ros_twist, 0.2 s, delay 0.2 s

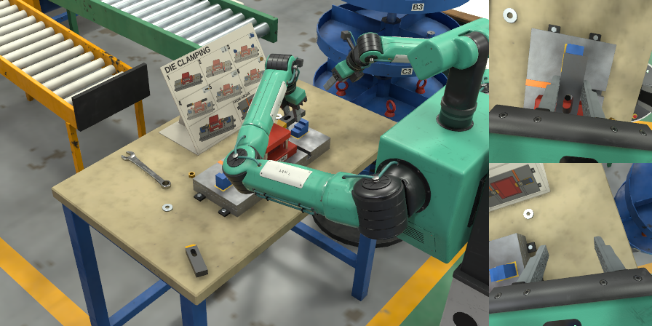R 614 -361 155, 57 -6 -82, -12 -99 -1, 70. L 616 -139 134, -1 -31 -95, -100 0 1, 32. Base. Camera -400 1186 1245, 53 -58 -62, -74 -67 -1

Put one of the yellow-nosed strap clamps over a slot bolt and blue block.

right_twist: {linear: {x: 0.000, y: 0.000, z: 0.000}, angular: {x: 0.00, y: 0.00, z: 0.00}}
right_gripper: {position: 0.070}
left_twist: {linear: {x: -0.004, y: -0.003, z: -0.018}, angular: {x: 0.00, y: 0.00, z: 0.00}}
left_gripper: {position: 0.000}
cmd_vel: {linear: {x: 0.000, y: 0.000}, angular: {z: 0.00}}
